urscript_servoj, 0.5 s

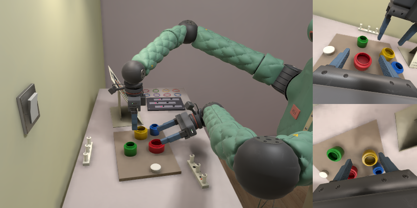R joints 114 31 -112 97 -71 79 -120, 804 -84 90, 0 0 -100, 0 -100 0, 76. L joints 102 29 -107 131 -155 97 109, 702 1 78, 92 5 -38, 5 -100 0, 83. Torso joints 451. Camera 814 861 597, -9 -91 -41, -100 9 2
servoj([1.9917, 0.5431, -1.9481, 1.6860, -1.2351, 1.3859, -2.0961]) # right
rq_move(79) # right
servoj([1.7771, 0.5050, -1.8601, 2.2903, -2.7008, 1.6868, 1.8997]) # left
rq_move(63) # left
set_torso([0.451])

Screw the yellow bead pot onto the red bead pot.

servoj([2.0019, 0.5868, -1.9472, 1.7605, -1.2485, 1.3810, -2.0650]) # right
